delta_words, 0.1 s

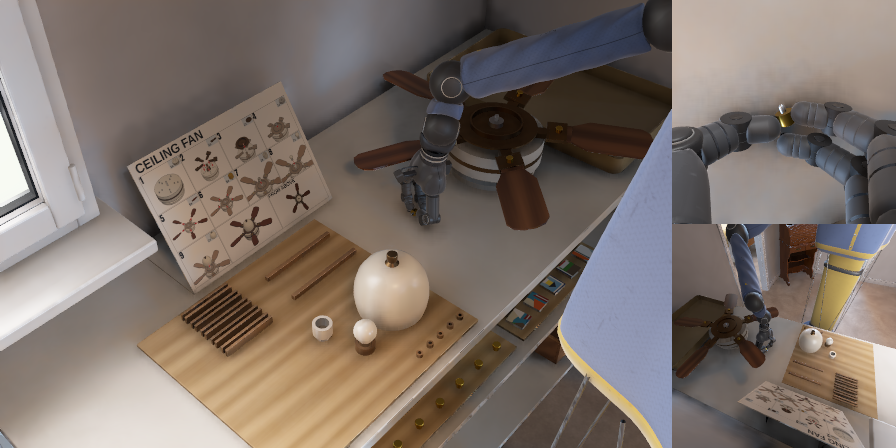R 156 1189 1373, -13 98 12, -31 -16 94, 2, tips 0 -15 159, 15 15 160, -15 5 158. Base. Camera 1996, -2 66 75, 100 3 0

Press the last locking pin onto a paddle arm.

R right 5 up 3 near 5 close 2t500504498i500494497m500500500 B500500500
